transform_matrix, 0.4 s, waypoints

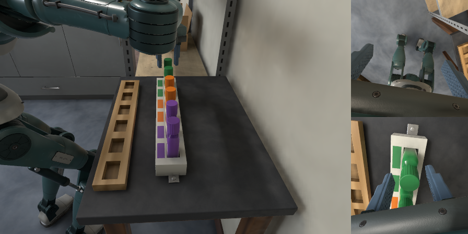R 377 -377 120, 0 0 -100, 84 -54 0, 50. L 398 124 439, 0 0 -100, 0 -100 0, 110. Base. Camera -197 -791 420, 67 44 -60, 56 -83 3
right matrix: 0.542 0.841 0.001 0.377 0.841 -0.542 0.003 -0.377 0.003 0.000 -1.000 0.120; gripper: 0.050
left matrix: 1.000 0.001 0.001 0.398 0.001 -1.000 -0.001 0.124 0.001 0.001 -1.000 0.439; gripper: 0.110
base: 0.000 0.000 0.000

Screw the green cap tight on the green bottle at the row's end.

right matrix: 0.446 0.895 0.002 0.368 0.895 -0.446 0.003 -0.370 0.003 0.000 -1.000 0.179; gripper: 0.093
